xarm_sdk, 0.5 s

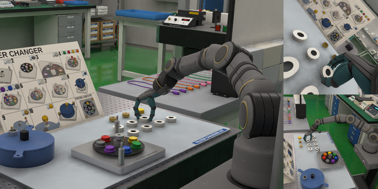R 619 -271 29, 0 0 -100, 99 15 0, 32, tips 13 17 105, 20 62 105, 6 61 105. Base. Camera -357 995 537, 60 -76 -26, -78 -63 4
arm.set_servo_cartesian([618.8, -271.0, 29.4, 179.9, 0.0, 98.6])
arm.set_gripper_position(338)
arm.move_thumb(13.1, 16.7, 104.5)
arm.move_index(20.0, 61.7, 105.3)
arm.move_middle(5.6, 61.2, 105.1)
base.move(0.0, 0.0, 0.0)

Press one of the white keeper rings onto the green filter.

arm.set_servo_cartesian([612.7, -261.3, 61.6, 180.1, 0.2, 95.1])
arm.set_gripper_position(180)
arm.move_thumb(13.9, 27.9, 102.7)
arm.move_index(19.2, 56.1, 104.4)
arm.move_middle(5.6, 55.7, 104.0)
base.move(0.1, 0.1, 0.0)
